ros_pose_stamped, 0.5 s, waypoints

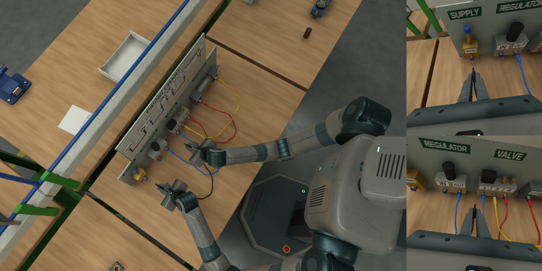R 647 -54 117, 61 -18 -77, -27 -96 1, 11. L 696 175 111, 63 -10 -77, -16 -99 0, 10. Base. Camera 397 246 1467, 15 -27 -95, -93 -37 -4
right_pose: {position: {x: 0.6474, y: -0.0542, z: 0.1171}, orientation: {x: 0.932, y: -0.127, z: 0.336, w: 0.051}}
right_gripper: {position: 0.0106}
left_pose: {position: {x: 0.6959, y: 0.1746, z: 0.1106}, orientation: {x: 0.938, y: -0.074, z: 0.338, w: 0.027}}
left_gripper: {position: 0.0103}
base: {forward: 0.0000, left: 0.0000, turn_left: 0.000}

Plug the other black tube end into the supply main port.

right_pose: {position: {x: 0.6908, y: -0.0360, z: 0.1037}, orientation: {x: 0.936, y: -0.094, z: 0.337, w: 0.032}}
right_gripper: {position: 0.0000}
left_pose: {position: {x: 0.7351, y: 0.1742, z: 0.0732}, orientation: {x: 0.935, y: -0.094, z: 0.341, w: 0.033}}
left_gripper: {position: 0.0002}
base: {forward: 0.0006, left: -0.0002, turn_left: 0.000}
